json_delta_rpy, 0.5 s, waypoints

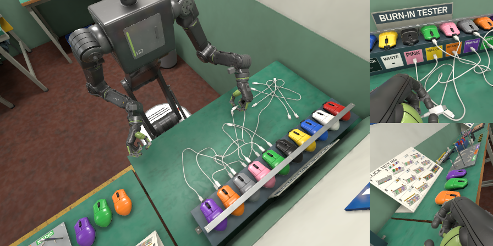R 408 -260 105, 92 16 -35, 17 -99 -1, 10, tips 17 29 107, 18 65 108, 6 43 74, -10 40 66, -22 39 59. L 472 219 89, 3 -51 -86, -100 -6 1, 3, tips 19 -33 106, 19 -57 108, 6 -45 62, -10 -43 55, -22 -42 51. Base. Camera 750 -243 855, -42 25 -87, 59 81 -5

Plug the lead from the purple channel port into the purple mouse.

{"right": {"position": {"x": 0.0, "y": 0.0, "z": -0.1}, "rotation": {"roll": 0.1, "pitch": 0.1, "yaw": 0.0}, "grip": 0.11, "thumb": {"thumb_x": -0.1, "thumb_y": -0.5, "thumb_z": -0.6}, "index": {"index_x": 0.0, "index_y": -0.5, "index_z": -0.1}, "middle": {"middle_x": -0.1, "middle_y": 0.1, "middle_z": 0.2}, "ring": {"ring_x": 0.0, "ring_y": -0.1, "ring_z": 0.0}, "little": {"little_x": 0.2, "little_y": 0.1, "little_z": 0.0}}, "left": {"position": {"x": 28.7, "y": 59.1, "z": 23.7}, "rotation": {"roll": 0.1, "pitch": -0.1, "yaw": 36.8}, "grip": 0.00, "thumb": {"thumb_x": 0.0, "thumb_y": -8.5, "thumb_z": -5.7}, "index": {"index_x": 2.5, "index_y": 13.6, "index_z": -8.6}, "middle": {"middle_x": 0.0, "middle_y": 0.8, "middle_z": 0.7}, "ring": {"ring_x": -0.4, "ring_y": 0.4, "ring_z": 0.1}, "little": {"little_x": 0.4, "little_y": 0.0, "little_z": 0.0}}, "base": {"forward": 0.1, "left": 0.2, "turn_left": 0.0}}
